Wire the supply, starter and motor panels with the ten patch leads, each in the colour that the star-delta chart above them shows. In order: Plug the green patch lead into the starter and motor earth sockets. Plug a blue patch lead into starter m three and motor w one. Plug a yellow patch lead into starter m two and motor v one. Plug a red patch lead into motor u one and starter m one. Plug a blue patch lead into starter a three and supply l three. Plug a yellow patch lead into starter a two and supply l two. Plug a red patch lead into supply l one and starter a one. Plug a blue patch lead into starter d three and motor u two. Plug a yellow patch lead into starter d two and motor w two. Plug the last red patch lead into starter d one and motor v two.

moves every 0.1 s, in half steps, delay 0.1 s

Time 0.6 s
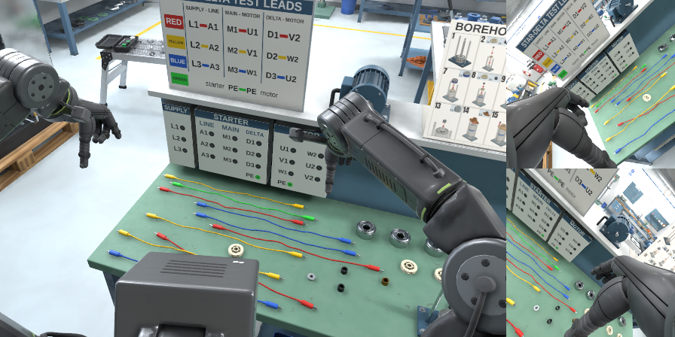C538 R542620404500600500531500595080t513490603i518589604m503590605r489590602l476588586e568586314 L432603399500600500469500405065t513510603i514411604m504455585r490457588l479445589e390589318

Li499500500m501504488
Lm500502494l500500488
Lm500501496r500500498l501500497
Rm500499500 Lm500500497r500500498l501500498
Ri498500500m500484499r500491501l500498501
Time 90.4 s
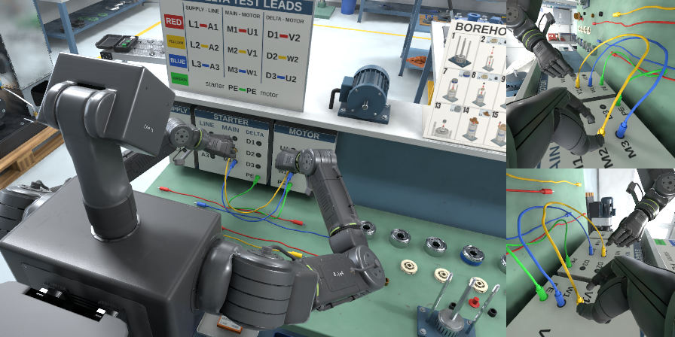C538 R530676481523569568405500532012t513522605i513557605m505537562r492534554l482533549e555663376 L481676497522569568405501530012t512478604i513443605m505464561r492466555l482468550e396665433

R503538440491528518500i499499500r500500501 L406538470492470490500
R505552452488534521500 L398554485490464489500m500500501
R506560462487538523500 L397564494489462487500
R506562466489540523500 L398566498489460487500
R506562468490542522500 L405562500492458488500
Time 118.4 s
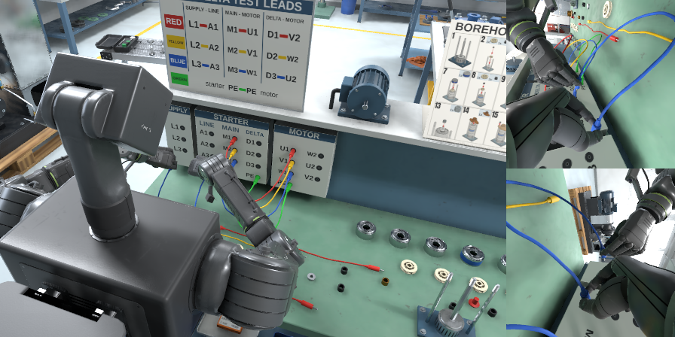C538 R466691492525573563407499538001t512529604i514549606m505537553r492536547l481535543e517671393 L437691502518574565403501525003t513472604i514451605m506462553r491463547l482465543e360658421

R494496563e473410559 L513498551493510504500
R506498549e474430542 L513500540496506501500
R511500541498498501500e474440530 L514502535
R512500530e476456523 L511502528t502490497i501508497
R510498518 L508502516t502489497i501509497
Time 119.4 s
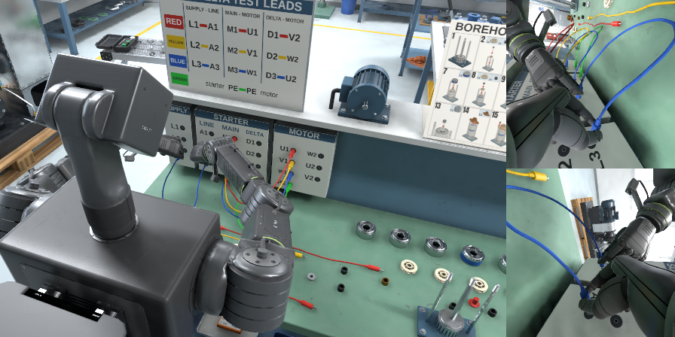C538 R465691507520576561405500531002t512528604i513550606m505537554r492536548l482535543e511650407 L440691515520577561405501531003t512472604i513450606m506462553r491464547l482465543e376657432

Rt501507498m500500502 Li501506498r500501502l500501502
hold
R503498495 L503498495
hold
hold
hold
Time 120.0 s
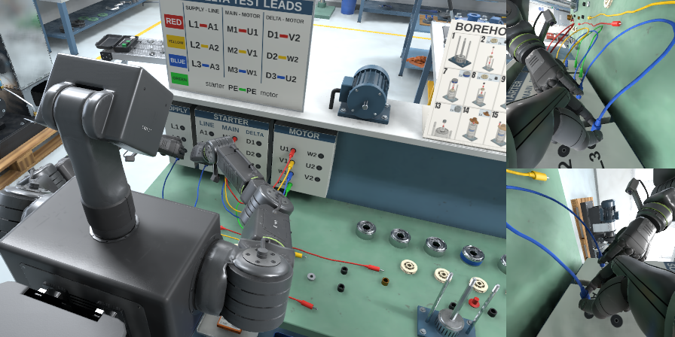C538 R465691507520577561405500531002t512528604i513550606m505537556r492535549l482534545e511651407 L441691514520577561405501531003t513472604i513450605m506463556r491465550l482466545e376657432

R503498497499500503500 L504496499497500503500
R504498499497500503500 L504496501494502502500
R504496499494500502500e488480508 L505496503492502503500
R506496500494500502500e489476510 L505496503492502503500
R507496502494500502500e486476509 L504496505
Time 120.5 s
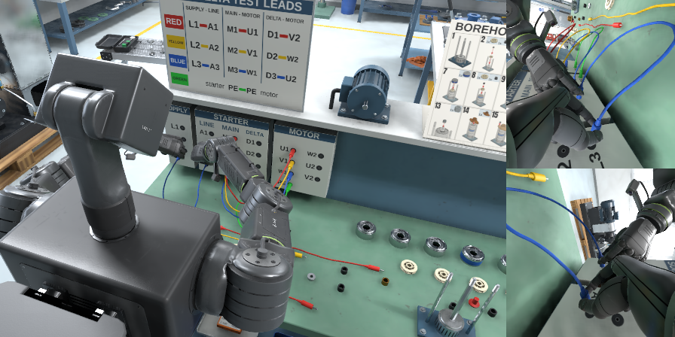C538 R465691507519578560405500531002t512528604i513550606m505537556r492535549l482534545e510650408 L441691515520579558405501532003t513472604i513450605m506463556r491465550l482466545e377656433

R506498504e482478508 L504498505
R504498505 L506496506t500495498i501505499m499500501
R504496505 L504498507
Rt500506498r500499501l500500501
L503498501
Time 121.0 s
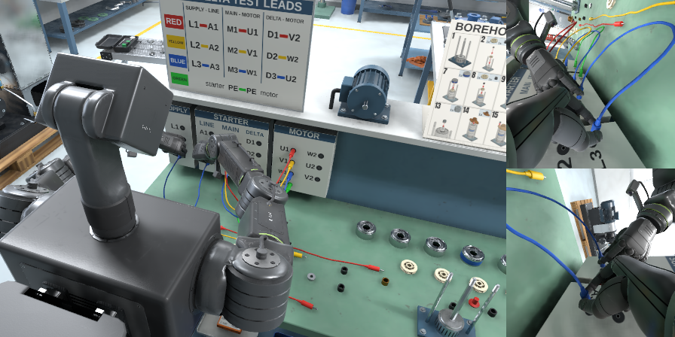C538 R466691509518579558405500531002t512528604i513550606m505537556r492535549l482534545e507646409 L442691517520580556405500532003t512472604i514450606m505463556r491465550l482466545e380655435

hold
hold
R503498497
hold
hold
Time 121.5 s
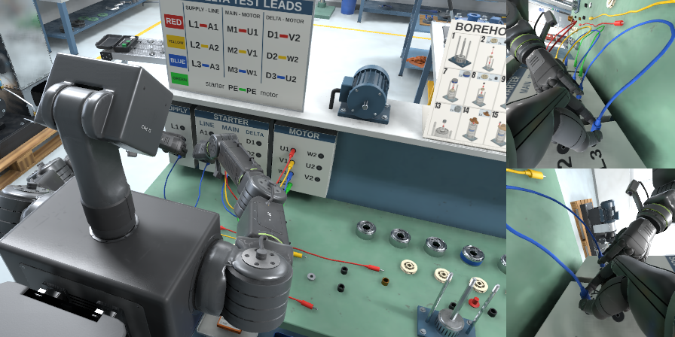C538 R466691509518579558405500531002t512528604i513550606m505537556r492534550l482534546e507645409 L442691517519580557405500532003t513472604i514450606m505463557r491465550l482466545e381655435

hold
hold
R501498497500502500500t500509497i501491497r500501499 L502498499t500493498i501508497m500500499
R503498501t501512496i502489496m500500499l500500499 L503498503t500492498r500499499l500499499
R504496505t500513496i502487496m500500498r500501498l500500498 L504498507502502499500m500500498
R504496507500502500500t501515495i503485495e473480507 L505498509t500491497i501508497r500499498l500499498
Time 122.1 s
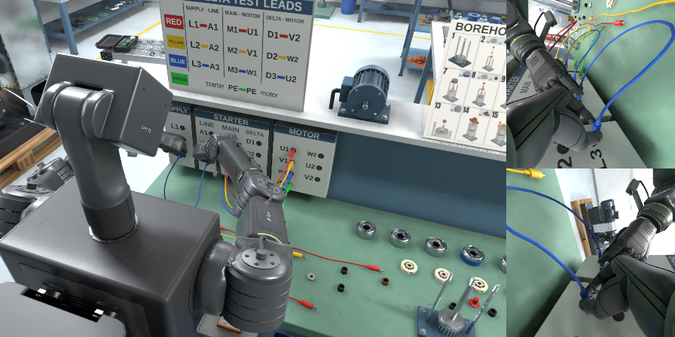C538 R466691509519580558405500531002t512529604i513549605m505537556r492535550l482534545e506645409 L442691517519580557405500532002t513472604i514451605m505463556r491465550l482466545e381655435

R506498506t500517494i502484493m500500498r499501498l500501498e476482504 Lt499489497i501510497m500500498
Rt500518493i502482492e482486504 Lt499487496i501512496m500499498
Rt500518493 Lt499486495i502514495r500500499
Lt500485494i503516494
Lt500483494i503518493
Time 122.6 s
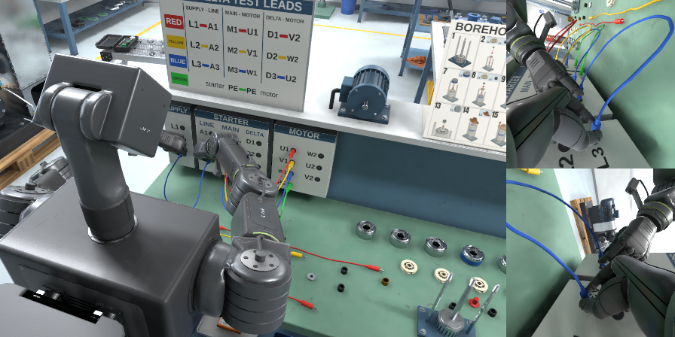C538 R467691511519580557405500532001t512529604i514549605m505537553r491536547l482535543e502642410 L442691518520580557406500533002t513471604i513451605m505462553r491464548l481465543e383654436

hold
hold
Li503517493
hold
R503498497t501512496i501488496 Lt500489496i502511496
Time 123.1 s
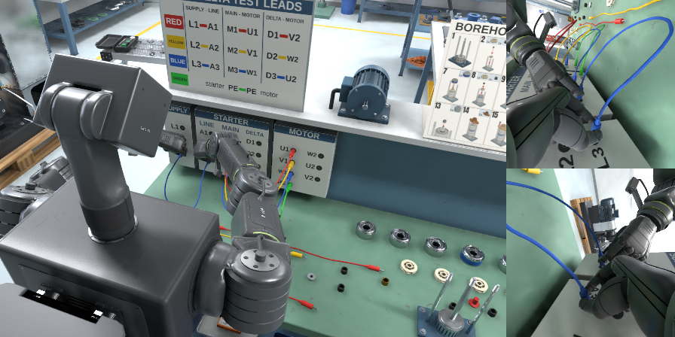C538 R467691511519580557405500532001t512529604i515549605m505537553r491536547l482535543e502642410 L442691518520580557406500533002t513471604i513451606m505462553r491464547l481465543e383654436

R503498495t500503499i500497499 L502500499t500497499i501503499
Rt500499500i500501500 L501500497t500501500i500499500
Rt500498500i500501500 Lt500501500i500499500
R503498495502500499500t500498500i500502500 L500500494t499502500i499498500
R501496489508500497500 L496500489506498498500
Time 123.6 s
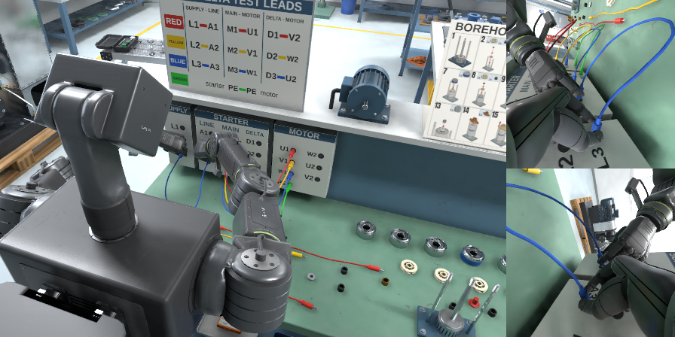C538 R467691511519580557405500532004t513527604i515551606m505537553r491536547l482535543e503642410 L443691519520580557406500533005t513473604i513449606m505462553r491464547l481465543e383654436

R498498482511500496500e545504496 L496500482512498498500t499502500i499498500
R498500473517500494500i500501500m500500501r500499501l500499501 L495500478518498496500t500501500
R496504470519498494500i499501499m500499505r500500503l500500502 L496502476520498496500t500499500m500500503r500501503l500501503
R494506470518496496500i498501499m500499506r500499504l500499503 L495502478519498494500t500499500m500501505
R494506477514496498500m500499506 L496502482515498495500m500501503l501502503
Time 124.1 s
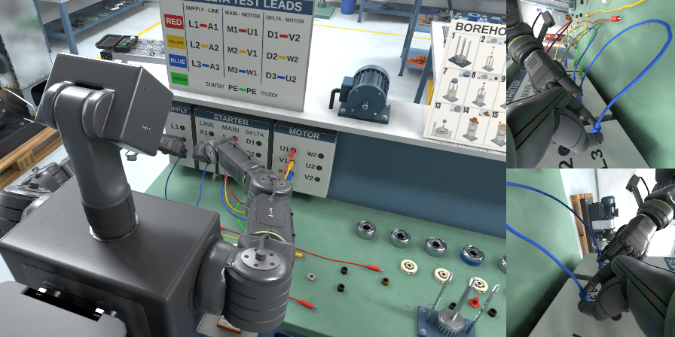C538 R466691509522574564405500532005t513526604i515552606m505537555r491536548l481535544e512643410 L442692516521574563405499532007t513475604i513447606m505462553r492465548l481465544e377657432

Rt500499500m500500504l501498503 Lm500501505r500502503l501501503
R499500490m500500502r500500502l501498503 Lt500501500m500500504r500502503
Rm500500502l501499503 Lm500500504l501501502
Rr500500502 L501498496r500500502l500500501
Rm500501501 Lm500500502l500500501
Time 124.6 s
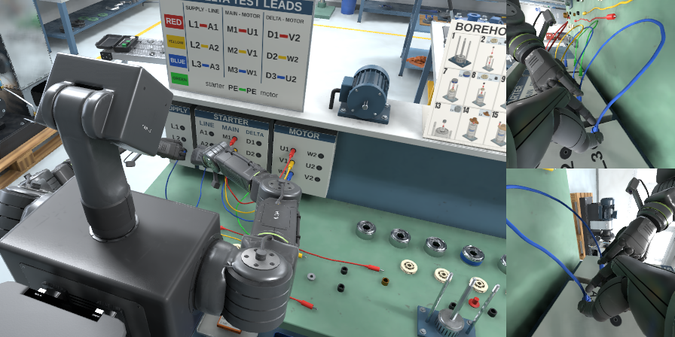C538 R466692507522569569405500531006t513526604i513553605m506536561r491535552l482533548e516645408 L441692515522570568405499531006t513474604i513447606m505463560r492467553l482467548e374659429

Rr500500501l500500501
Lr500500501l500500501
Rt500503500i500498500r500499502 Lt500497500i501506499r500499502
Rt500504500i500497500 L501500497t500496500i501507499
Lt500496500i501506500
Rt500504500i500497500 L501500497501500497500t500496500i500504500
Rt500503500i500497500 Lt500496500i501505500
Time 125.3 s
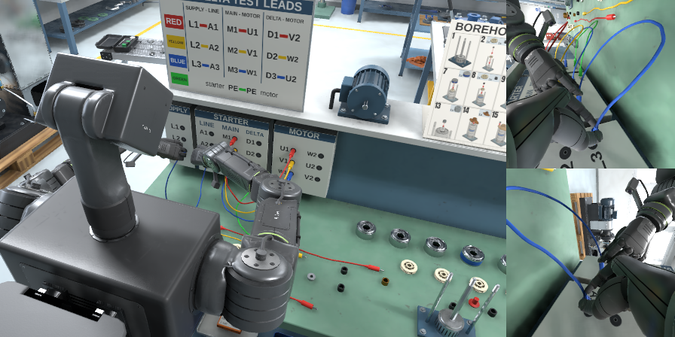C538 R466692507522569569405500531002t513529604i513551605m506537562r491534556l482533550e516645408 L441692514522570568405500531001t513471604i514453605m505463562r492466556l482468550e373659429

Rt500503500i500496500 Lt500499500i500502500
Rt500504500 Lt500496499i501506498r500500499
Rt500499500i500498500 Lt501492497i502510496m500500497r500500497l501499498
R501498497t500504499i500496499r500500499 L502498499t501488496i502512495
R502496499t501508497i502492497m500500498r500500497l501501498 L503496501t501487496i502513495
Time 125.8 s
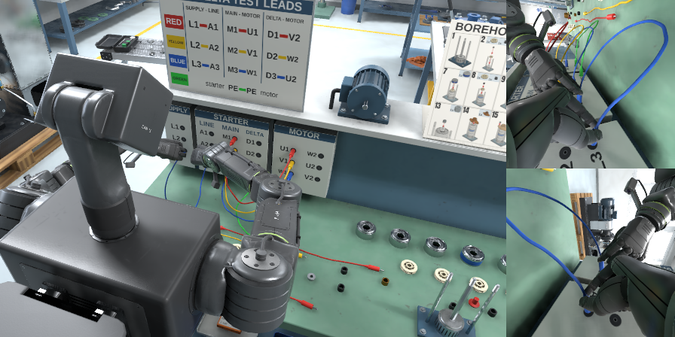C538 R466692507522569569405500531000t513531605i513548606m506537562r491534556l482533550e516645408 L441692514523569569405501531000t513470605i514455606m505463562r492466555l482467549e373660429

R503494501t501512496i502490496m500500497 L503494503m500500497r500500498l500500498
R504496505t501512496i502489496 L503494508r500500498
R507498508m500500497r500500498l500500498 L504496511m500500497r500500498l500500498
R508500512r500500498 L505498515
R511502513m500500497r500500498l500500498 L508502518m500500497r500500498l500499498
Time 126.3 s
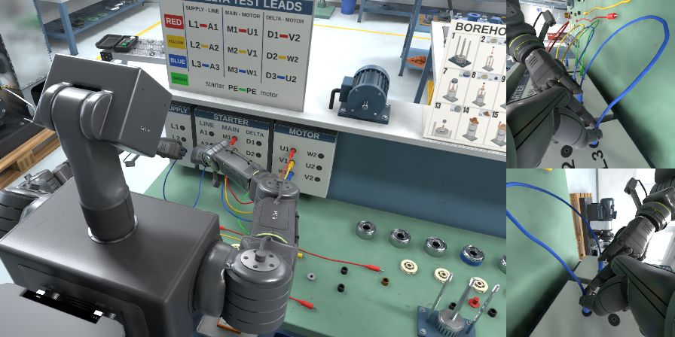C538 R465691507522569569405500531000t514532604i514547605m506537559r491534553l482534547e515645409 L441691515523569569405501531000t513470605i514456605m505463557r492466552l482467546e374660429

R512504517r500500498l500500498 L509502522
R512504517 L508504525
Rm500500498r500501498l500501498 Lm500499498r500499498l500499498
R511506515
hold
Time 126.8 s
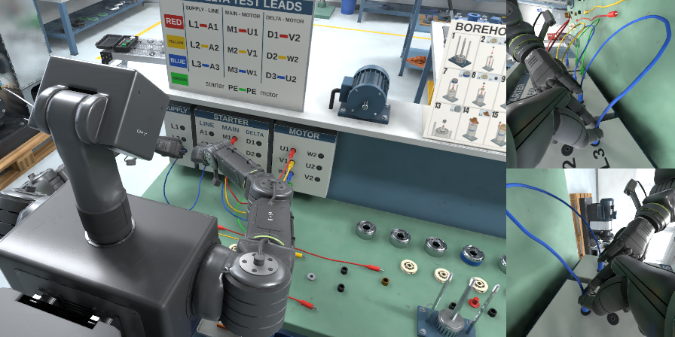C538 R466691508521569569405499530000t516532604i514546605m506537556r491534550l482534545e512644409 L441691516523569568405501531000t514470605i514456605m505463554r492466549l482466544e378659431

Rm500501498r500501498l500501499
Lr500499499
hold
hold
hold
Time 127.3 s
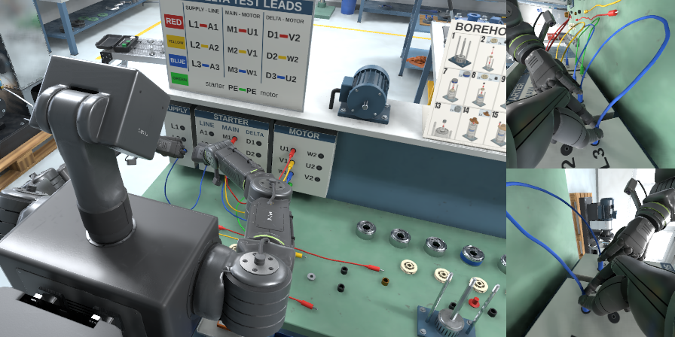C538 R466691509522569569405499531000t515532604i514546605m506538553r492536547l481535543e511644409 L442691517523569568405501531000t514470605i514456605m505462553r492464547l482465543e378659431

R506504504 L503502509
R504504501 L501502504
R503502497 L500502500
R502502493 L501500496
R503500495t499507497i501494497m500500501r500500501l500500501 Lt499492497i501507497m500500502r500500501l500500501
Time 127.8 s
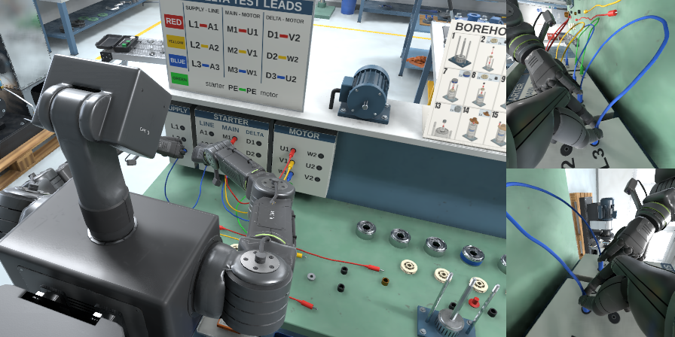C538 R466691509522569569405500531000t515532604i514547605m506538553r492536547l481535543e513644409 L442692516523569568405500531000t514470605i514456606m505462553r492464547l482465543e377659431

Rt498497499i499503499m500500504r500499505l500499503 Lt500501499i500496499m500502504r500501505l500501502
Rt499491500i499509500m500497507l500498504 L500498500t499507500i499489500m500501506l501502506
R503496495t499490501i499509501m500499507r500499506l501498505 L501496497t499508500i499488500m500500504r500502506l500501504
R501488489t499491501i499509501r500499504l501499504 L499486492t499507500i499489500m500500502
R499478477t499497500i499503500m500500502l501499502 L494476481t500503500i500496500m500500502l500500501
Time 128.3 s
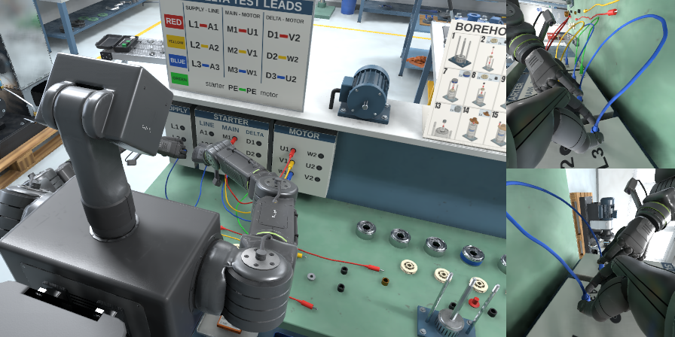C538 R466691509522569569405500531009t513524604i513555605m506536560r492534553l482533548e514644409 L441692517523569569405501531009t513476604i513445605m505463559r492466553l482467548e376659430

R497472459m499500502l500500501 L484470465m500500502r500500502l501501502
R499472439500502500500i500499500l500500501e559496489 L473472450i500501500
R506480416499510503500 L463480432497492497500m500500502
R515490398498518507500 L457490420494482494500l500500501
R523500391498528513500 L458500413491472490500
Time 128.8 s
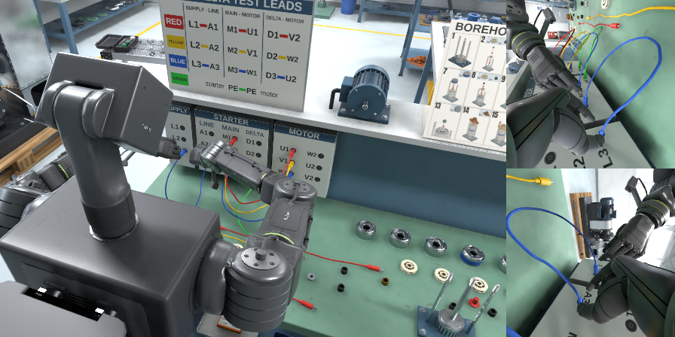C538 R466687498524570568406499533011t512522604i513557605m505537562r492534555l482533550e524644407 L436687508521569569404501528012t513478604i513443605m505463561r492466556l482467550e367658426

R529508391499538517500 L464510411490466489500m500500501
R534514394500542519500 L469514413489462487500i500501500
R539518396500546519500 L472518416489462485500
R544520397501546516500 L473520418489460487500
R550522397501548515500 L474522420492460488500
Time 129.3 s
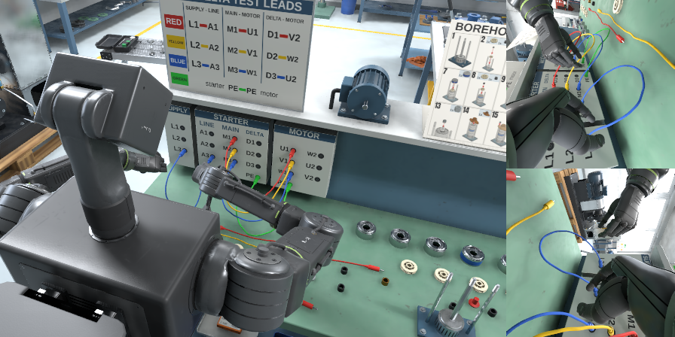C538 R472689476532573560418489557011t512522604i513556605m505537562r492534555l482533550e538658395 L428690491509573568401510503012t513478604i513444605m505464562r492466556l482467550e350655412

R557526397501548510500 L475524424494458489500
R563528399503548508500e527550434 L474524428497458491500
R570530401501548504500 L474526433500456494500
R573530402501548502500e520550426 L470528436501454497500
R572530407503546501500e478596383 L470530440502454499500
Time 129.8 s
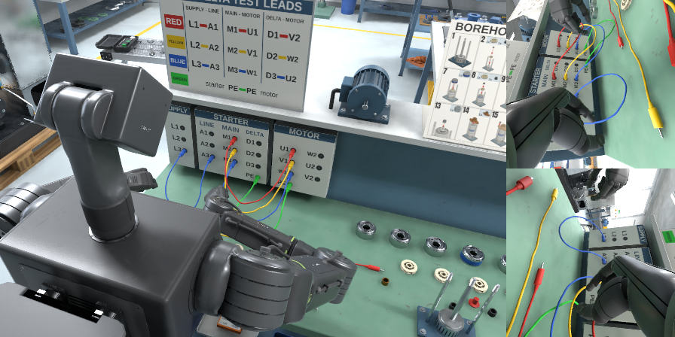C538 R485695456545575548442483580011t512522604i513556605m505537562r492534555l482533550e544670381 L422695476495575566405517474012t513478604i513444605m505464562r492466556l482467550e344660398

R572532411502544499500e438624346 L471530444502456499500
R575534410499546498500e414622328 L471530444500456500500
R582536405499548496500e413592333 L470530442500456500500
R586538402499550496500e424562346 L470532440500454500500
R586538402501550497500e429542355 L469532439502454499500
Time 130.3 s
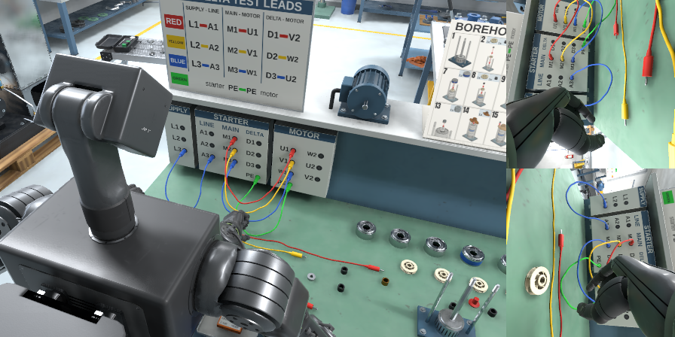C538 R498700439555576535467481592011t512522604i513556605m505537562r492534555l482533550e535690353 L416701466478575563416518449012t513478604i513444605m505464562r492466556l482467550e350674378

R581536406501550497500e427528368 L472532442500454500500
R575534410499550498500e421518381 L475532445500454500500
R559534430495550497500e410512418 L482532458497454503500
R538530456491548499500e394512459 L489530474491456505500
R521528480487544498500e378512494 L498528488487458506500
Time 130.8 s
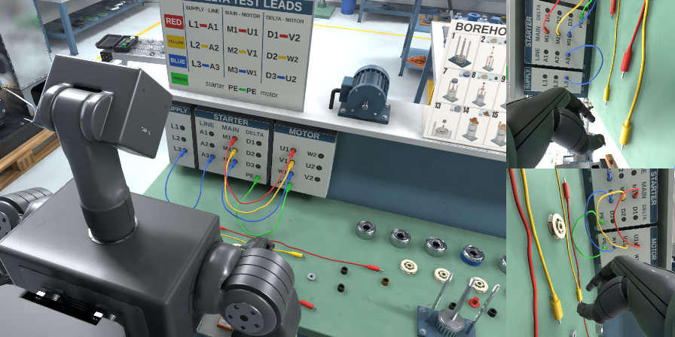C538 R515707419564576512503482598011t512522604i513556605m505537562r492534555l482533550e520696327 L409708454458575551439518423012t513478604i513444605m505464562r492466556l482467550e363685359

R507524496485540501500e370508516 L504524499487462506500
R503522501485534501500e385502523 L505518503490468508500
R498516501488528502500e409498524 L505512503492474507500
R497512499492518501500e441496518
R497506499e467496509 L504504499496492501500
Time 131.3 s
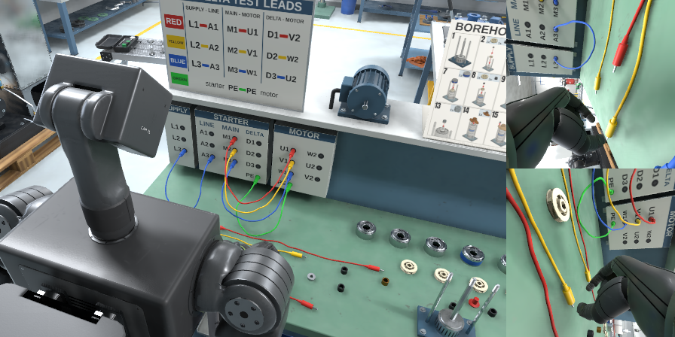C538 R517712418563577489529490595011t512522604i513556605m505537562r492534555l482533550e497697328 L409712453445576534458510410012t513478604i513444605m505464562r492466556l482467550e378693358

L501500497e515504499
L501500497
hold
hold
hold
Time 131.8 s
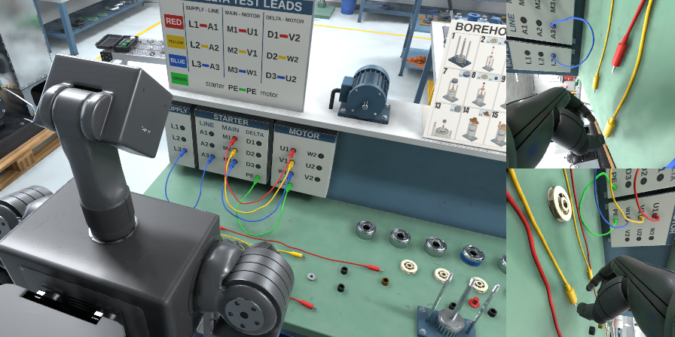C538 R517712418563576486531491595011t512522604i513556605m505537562r492534555l482533550e493697330 L409712453444576532460509409012t513478604i513444605m505464562r492466556l482467550e381694358

hold
R500500500
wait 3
R500508500496498501500 L500506500497500503500
R498516501492498503500 L500514500493502504500
R498524501491496503500 L500522500491504505500
R498526501 L499526498
R499526498e515502499 L499526498496502501500
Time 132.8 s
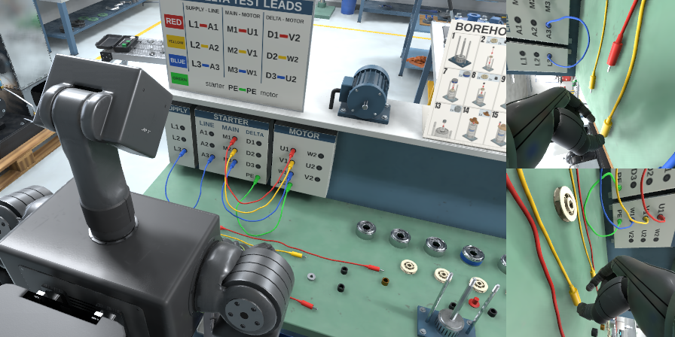C538 R516714418563576485530495595011t512522604i513556605m505537562r492534555l482533550e493697330 L409714453443576530459505409012t513478604i513444605m505464562r492466556l482467550e381694359

R501524497e521502499 L501524497
R501518497e517502501 L501518497
Re511500501
hold
Rt502502500i500497500 Lt501498500i499502500
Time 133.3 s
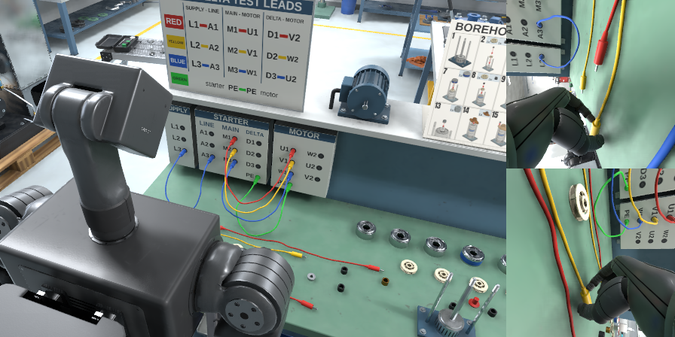C538 R516719418562576484529496596011t511523604i513556605m505537562r492534555l482533550e496697330 L409719453442576529459504409011t511478604i513444605m505464562r492466556l482467550e381694359

Rt501504500i500495500 Lt502496500i500504500
hold
Ri501494500 Lt502496500i501505500
Rt502504501i501494500 Lt502496500i501505500
Ri501493500 Lt502496500i501505500
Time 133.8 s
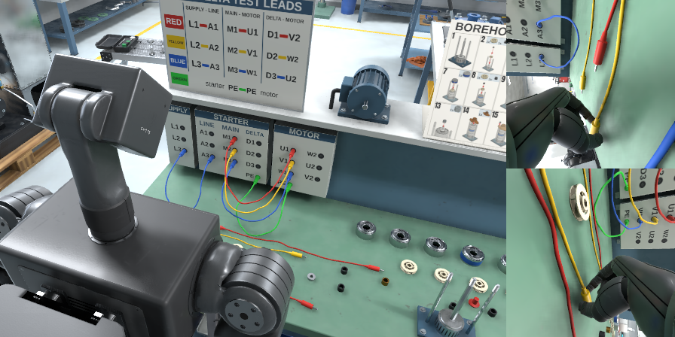C538 R516719418562577484529496596006t511526604i513553606m505537562r492534555l482533550e496697330 L409719453442576529459504409007t511475604i513446605m505464562r492466556l482467550e381694359

Rt501504500i501492499 Lt502496500i501507500
Ri501494499 Lt501496500i501507499
Rt502506498i502492497m500500499 Lt501499500i501505499
Rt502511496i502487495m501500497r500500498l500500498 Lt501496498i501508497r500500499
Rt502513496i502485495l501500498 Lt502491497i502512496m500500497r500500497l500500498
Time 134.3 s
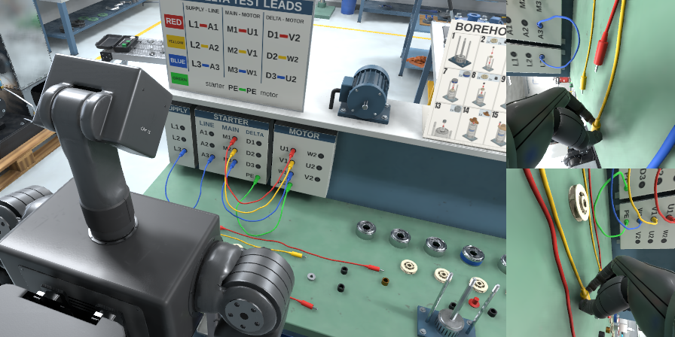C538 R516719418562577484529496596002t511528605i513550607m505537562r492534555l482533550e496697330 L409719453442576530458504409003t512472605i513449606m505463562r492466556l482467550e381694359

Rm500500497r500500497 Lt502488496i502514495
Rm500500497l501501498 Lt502489497l501500498
Rt502512496r500500498 Lm500500497r500500498l501500498
Lr500500498
Rm500500497r500500498l500500498 Lm500500497r500500498l500500498
Lm500500497r500500498l500500498
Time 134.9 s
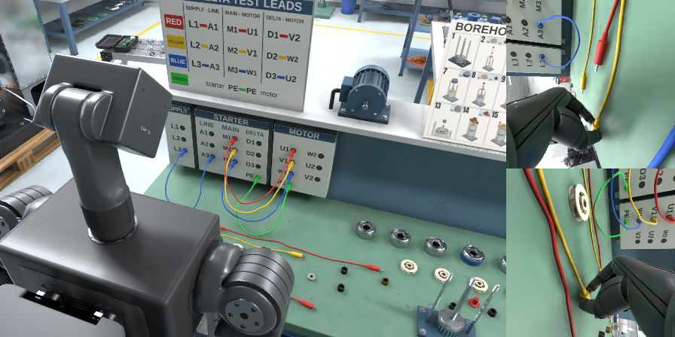C538 R516719418562577484529496596001t512529604i513549606m505537557r492534551l483534547e496697330 L409719453442576530458504409002t512471604i513450606m505463558r492467552l483467547e381694359

hold
Rm500500498r500500498l500500498 Lm500500498r500500498l500500498
R499490498502500499500 L499490498502500499500m500500498r499500498
R498468501509500497500 L502466499509500495500
R489438510517494494500t502510497i502488496m500501498r500501499l500501499 L508438504517506494500t501491497i502511496m500499498r500499499l500499499
R477414525520484491500t501507498i501492497m500501499 L513412513522514495500t500494499i501507498m500499499
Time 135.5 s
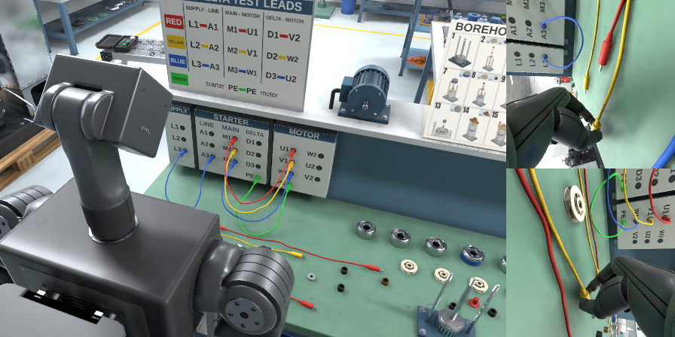C538 R516716419563576486529493595001t512528604i513549606m505537554r492534548l482534544e496697330 L409716453444576532458507409002t512471604i513451606m506463554r492467549l482467544e381694358

R463400540521474487500t501505499i501493498m500500501r500502500l500501500 L518398522524524496500t501495499i501506498m500500501r500498500l500499500
R452394552518464485500t501508498i501492497l500500501 L521392531523534499500t501494498m500501502l500499501
R444392561518458485500t501509497i501491497e515502552 L523392537523540501500t501492498i501507498
R442392566516456484500t502511497i502490497e528502565 L524392541522542503500t501491497i501508497
R442392566516454484500t502512496i502489496m500500499r499500499l500500499e528500573 L524392541523542505500t501490497i502510497m500499499l500500499
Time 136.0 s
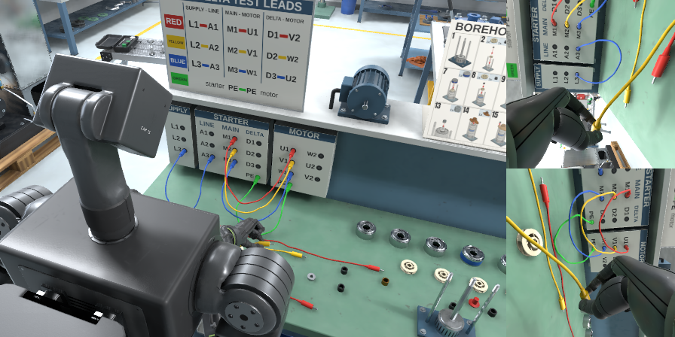C538 R507695429570571511507478597002t512528605i513549606m506537554r492536548l482535544e497698335 L413695460454571554441521422002t512472604i513451606m506463555r492465549l482466544e374692364

R444394565516454484500t502512496i502488495e523496575 L526392540523542505500t501489496i502511496r500499499
R444400567514454485500t502513496i502487495r500501499e530490583 L525400542520544504500t501488496i502512496
R444412571511452488500t502512496e531484589 L525410544516544503500m500500499r500499499l500499499
R444430578505452490500e530480591 L527430550510546505500r500500499
R445454581497450492500e535474592 L529454556503546508500
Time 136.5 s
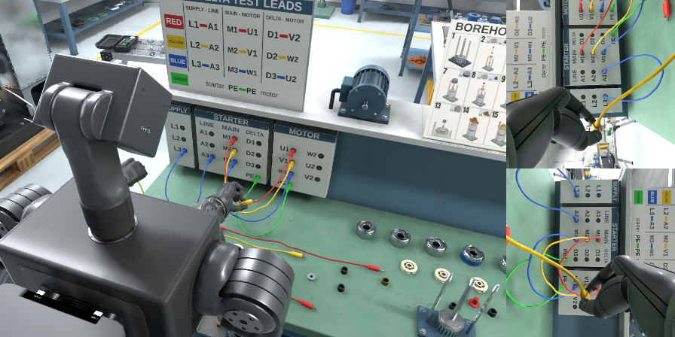C538 R495675445569561540473471592002t512528604i514548606m506537553r492536547l482535543e502696352 L419674470471561574420528447002t511471604i513451606m506462553r492464548l482465543e361684380

R448478585491450492500e536470589 L530478560497546509500
R450496586486452496500e542464587 L531496561491544511500
R453508587482452497500e536460585 L529508562487544513500
R454514589480454498500e529456581 L530514564486542515500
R454516589480454498500e531448582 L528516565485542513500
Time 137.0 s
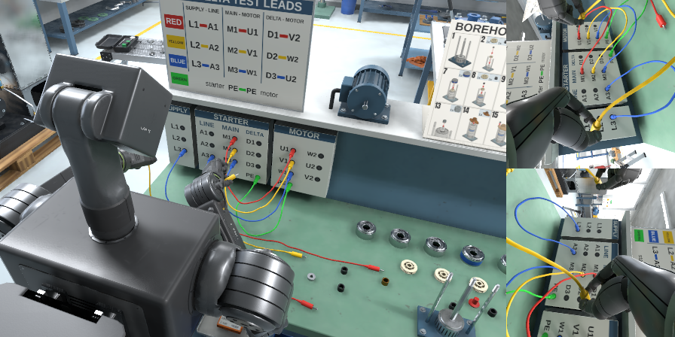C538 R484672464555562556442480579002t512528604i514548606m506537553r492536547l482535543e509690370 L426672483491562578405519474002t511471604i513451606m506462553r492464547l481465543e352669398

R454516589480452498500e543434587 L526516565485542513500
R453516587478452499500e552420592 L526514565485542513500t503489497
R456516588478452499500e552406594 L526514565487542513500
R457516588478454499500e534402590 L530514564487544513500
R458516590480454498500e511402583 L531514563487544513500
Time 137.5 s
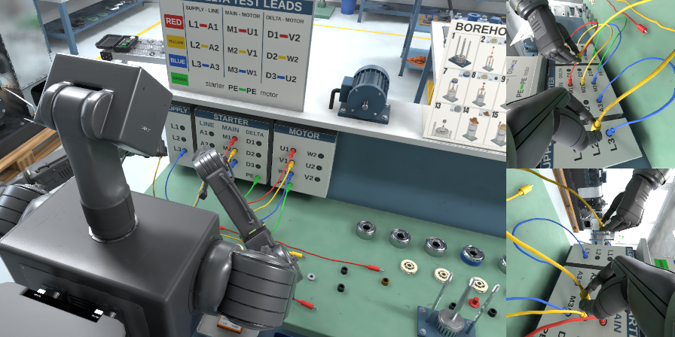C538 R472676483538569562419493558002t512528604i514548606m506537553r492536547l482535543e517677388 L432676496506570572400507501002t512472604i513451606m506462553r492464547l481465543e353658414

R460514583483456499500e493402576 L530512560487542513500
R464512575485460501500e482404567 L528510552489536510500
R476508563487470500500e480412553 L525508544492530507500
R490506552492480501500e478426541 L523506539496520506500
R502504544e479438532 L520504535
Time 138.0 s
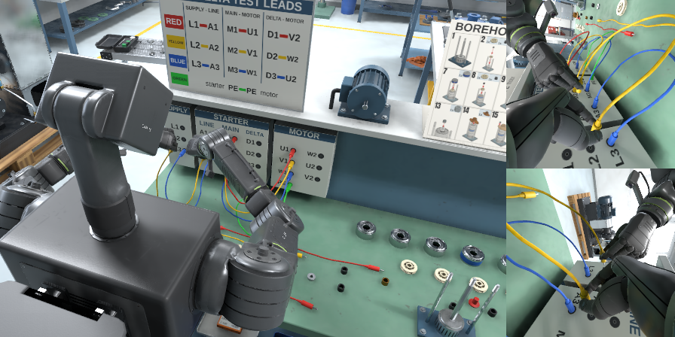C538 R464679499522576561406500534002t512528604i514548606m506537553r492536547l482535543e516657403 L438679508519576562404501527002t512472604i513451606m506462553r492464547l481465543e367656427

R509504539e479446526 L518504534
R512502530e483458518 L513504527500502500500
hold
Lt501490497i501509497
Rt502509497i501491497l500501500 Lt501493498i501506498
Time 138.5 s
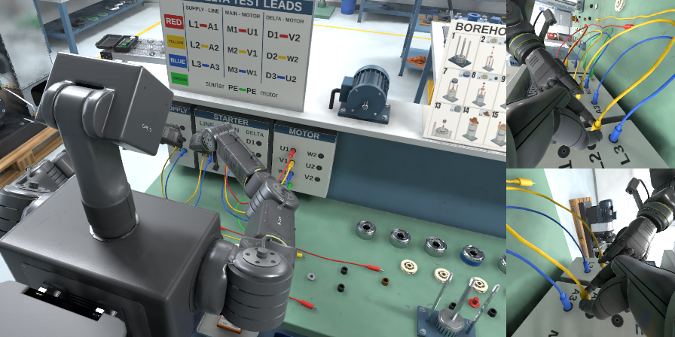C538 R465680506520577561405500531002t512528604i514548606m506537553r492536547l482535543e513647408 L441680514520577561405501531002t512472604i513451606m506462553r492464547l481465543e375655432

Rt502506499i501494499r500499500l501500500 Lt501494498i501505498m500500501r500500501l501501501
R503498497i501494498m500500501r500499501l501500501 Lm500500502r500501502l501501502
Rm500500502r500499502l501499502 L501498497
R501498497t501507498 Lm500501502r500501502
hold
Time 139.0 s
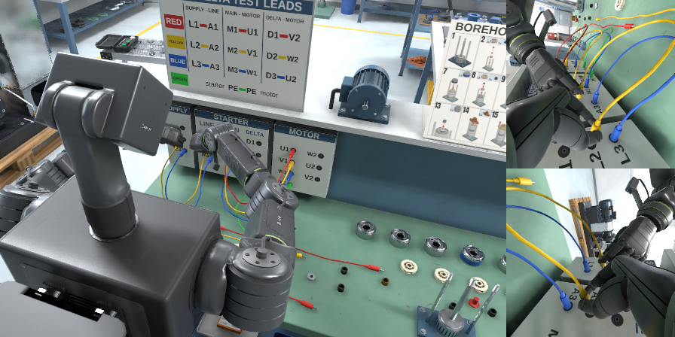C538 R465680507520577561405500531003t512527605i514549606m506537554r492535548l482535544e513647408 L441680514520577561405501531003t512472604i513450606m506462555r492465549l482466544e376655433

hold
hold
hold
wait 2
R501498497496500501500 L502498499499498503500
R502496499494502502500 L503496501495498504500
